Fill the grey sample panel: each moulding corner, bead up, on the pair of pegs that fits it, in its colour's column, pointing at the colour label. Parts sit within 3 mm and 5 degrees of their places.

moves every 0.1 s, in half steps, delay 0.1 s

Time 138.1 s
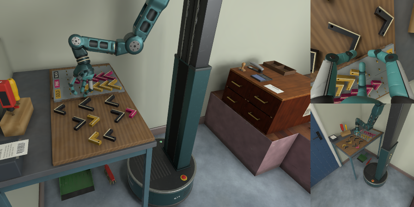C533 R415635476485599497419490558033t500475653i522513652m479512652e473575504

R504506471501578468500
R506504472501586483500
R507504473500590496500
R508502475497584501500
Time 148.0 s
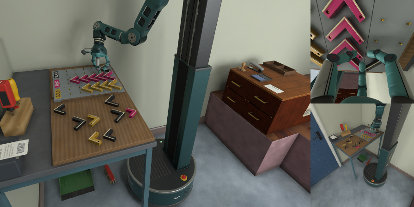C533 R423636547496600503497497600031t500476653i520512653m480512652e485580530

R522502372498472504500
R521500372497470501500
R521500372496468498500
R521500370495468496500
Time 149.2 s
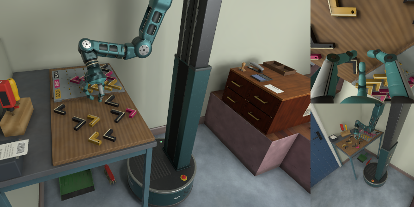C533 R438637463500600501432499574031t500476653i520512653m480512652e485580501

R515500395498476499500
R512502418497480501500
R507502444497486501500
R505508469
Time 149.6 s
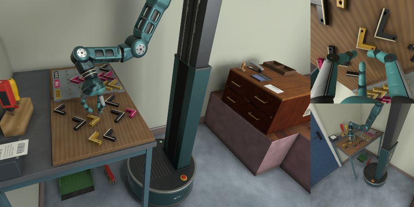C533 R441637443500600501421499561031t500476653i520512653m480512652e481576491

R501512487498498499500
R501514498
R498510499
R498506499
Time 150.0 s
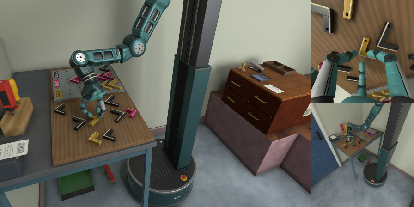C533 R442639440500600500420500559031t500476653i520512653m480512652e480575490

hold
hold
hold
hold
R499508502
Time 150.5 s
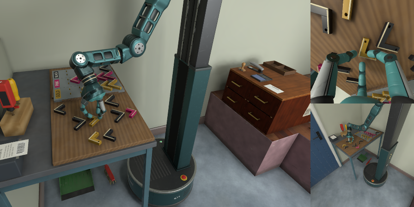C533 R441640440500600500420500560031t500476653i520512653m480512652e480575490

R498516504t500504500i497499500m502499500
R499520502t500506500i496497500m504498500
R500520500t500506500
R500516500t500506500i495497500m504498500
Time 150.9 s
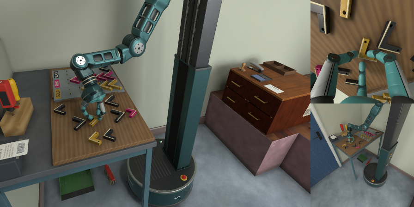C533 R441643441500600500420500560024t500480653i518510653m482511652e479575490

R500510500t500506500i495497500m504498500
Rt500501499i500500499m504498500
Rt500503499i497498499m502499500
Rt500510495i488493493m510494494
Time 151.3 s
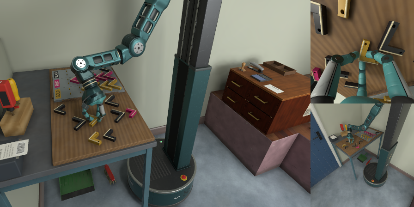C533 R441645441500600500420500560019t500483653i517510653m485509653e479575489

Rt500517492i480488489m517490489
R500492500t500515492i481489489
R500480500t500514493
R500470500m515491491
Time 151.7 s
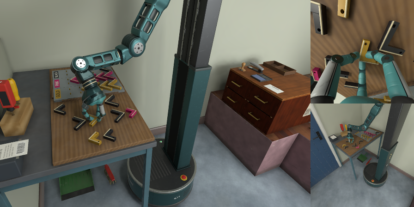C533 R441644441500600500420500560016t500485652i515509652m486508652e479575490

R498464504500496500500
R491466511500482500500
R484472521498468504500
R473478538490456524500
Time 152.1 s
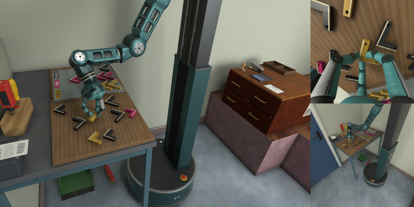C533 R440637442500600500415500552016t500485652i515509652m486508652e478575490

R465486555481446544500
R467490562484434556500t500515493i480488489m516491491
R467492560495426563500t500516492i478487487m519490489
R468492554510418559500t500518490i476486484m521489486
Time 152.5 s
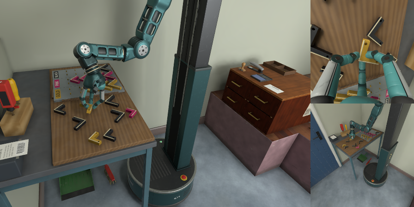C533 R432634453470594483405473513016t500485652i515509652m486508652e490582501

R466494548523410552500t500519490i475485484m522488486
R466496544535406539500m522488486
R464498543545404526500m522488486
R461498544552408510500
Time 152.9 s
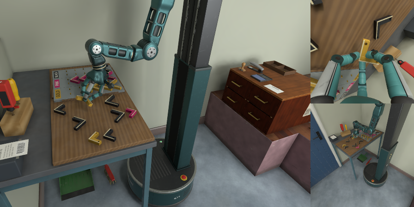C533 R425632463456585472432448448015t500485652i515509652m486508651e494583503

R460498548556412496500
R457500549556420476500
R452504551556426461500
R448506556545428463500m522489486
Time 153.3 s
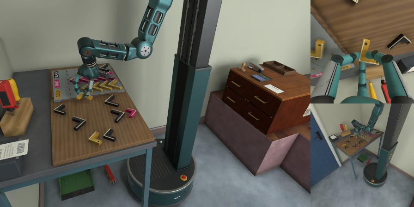C533 R417632474479597485478481404015t500485652i515509652m486508651e480577496

R449510558530424471500
R451512562515416485500
R456512562506408496500i475485483m522489486
R462508558501412503500i475485483m522489486
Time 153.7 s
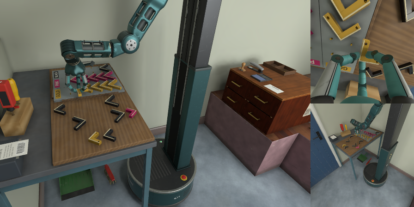C533 R407635487502600499535499406015t500485652i515509652m486508651e474575499

R464504548500422504500i476485483m522489486
R470504535498442504500i476485484m522489487
R478506521499460502500i476485484m522489487
R489510510499478502500i476485484m522489487
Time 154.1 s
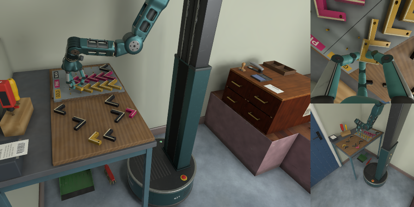C533 R400636497501600500576499435015t500485652i515509652m486508651e477577505

R496512505t501517492i479487487m519491489
R499512502499498502500t501513494i483489490m515493492
R500508500t501513493i482488489m515493491
Rt501514493i482488489m515493492
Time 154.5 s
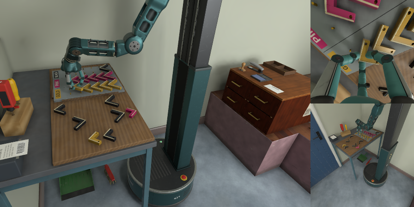C533 R399638498500600500581500441016t500485653i515509652m486508652e477578505

R500502500t501514493i482488489m516493492
Rt501514493i482488489m516493492
Rt501514493i482488489m516493491
Rt501514493i482488489m516493491
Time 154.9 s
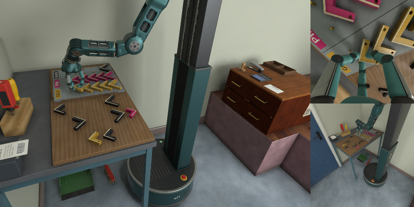C533 R399639498500600499580500441016t500485652i515509652m486508652e477578505

Rt501514493i482488489m516493491
Rt501514493i482488489m516493491
Rt501514493i482488489m516493491
Rt501514493i482488489m516493491
R498502499500504500500t501514493i482488489m516494492
R496502500500508500500t501514493i482488489m516494492
Rt501514493i482488489m516494492
Rt501514493i482488489m516494491
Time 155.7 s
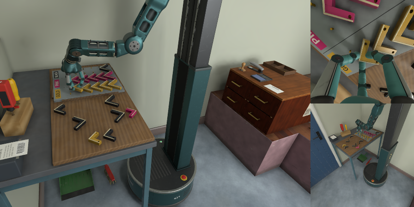C533 R399639498500600499578500438016t500485652i515509652m486508652e476577505

R500506500t501514493i482488489m516494491
R500510500t501514493i482488489m516494492
R500510500t501514493i482488489m516494492
R500510500t501514493i482488489m516494492
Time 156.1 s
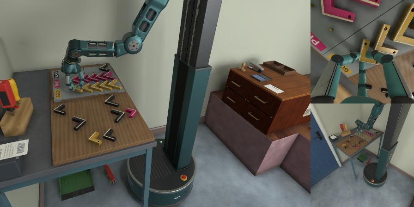C533 R399640498500600500578500438016t500485652i515509652m486508652e476577505

R500510500t501514494i482488489m516494492
R500508500t501514494i482488489m516494492
R500506500t501514493i482488489m516494492
Rt501514493i482488489m516494492
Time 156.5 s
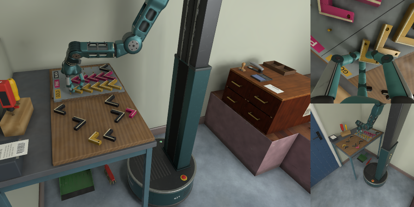C533 R399642498500600500578500438016t500485653i515509652m486508652e476577505

Rt501515493i481487488m517493491
Rt501513493i482487489m516494492
Rt501513493i482487489m516494492
Rt501515492i480486487m519493490
Rt501517491i478485485m521491488
Rt501519490i476484483m523490486
Rt501515493i481487488m518492490
Rt500505498i493496497m506497497
Rt500499500i501500500m499500500
Rt500499500i501501500m499501500
Rt500498500i501501500m498501500
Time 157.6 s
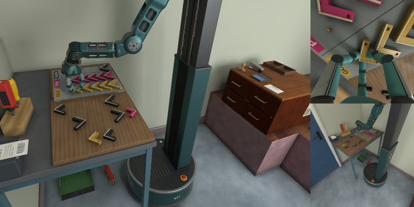C533 R399642498500600500578500438019t500483653i517510653m484509652e476577505

Rt500498500i502501500m498501500
Rt500497500i503502500m497502500
Rt500497499
Ri504502500m499500499
Rt500499500i504502501m501500500
R502498501t500497500i506504501m499501500
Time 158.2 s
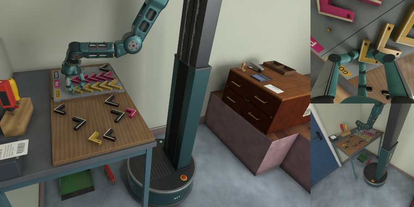C533 R399642498500600500578500438024t500479652i517510651m482510652e476577505

R502492501i507504501
R502484501i507504501m498501500
R502476501i506503501
R503472497i501501500
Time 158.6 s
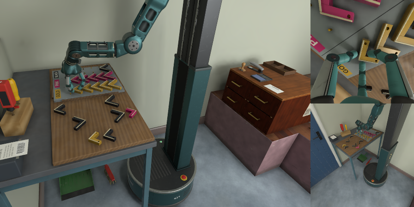C533 R399640498500600500578500438031t500477652i523513652m481511652e476577505

R523480488i497498500
R547490477
R580498465501498498500
R607500455
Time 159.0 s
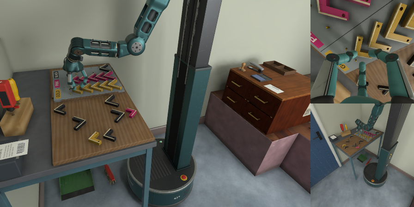C533 R406636495500600500578500438031t500477652i522513652m480511652e485581505

R621500448500498500500
R622500446500496500500
R615500452
R599502458
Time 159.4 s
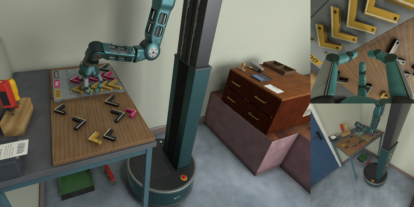C533 R431636484499600500580501440030t500477652i521512652m480511652e503586508

R575504467
R552506477499498497500
R528510486
R512514492
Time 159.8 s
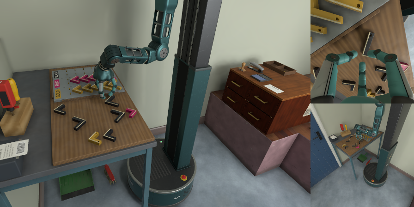C533 R446637478500600500580500440030t500477652i521512652m480511652e509586511

R503514497
R500512500
hold
hold
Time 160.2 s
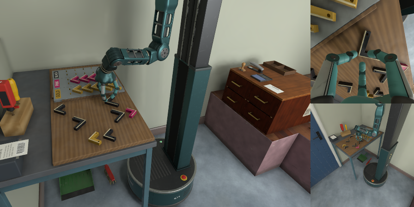C533 R447640477500600500580500440030t500477652i521512652m480511652e510586511

hold
hold
hold
R500508500
R500516500t500502500i498499500m501499500
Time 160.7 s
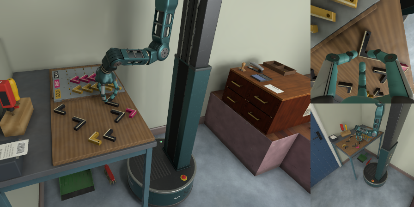C533 R447640477500600500580500441030t500477652i521512652m480511652e510586511

R500522500t500504500i496498500m503498500
R500522500t500504500
R500516500t500504500i496498500m503498500
R500510500t500504500i496498500m503498500
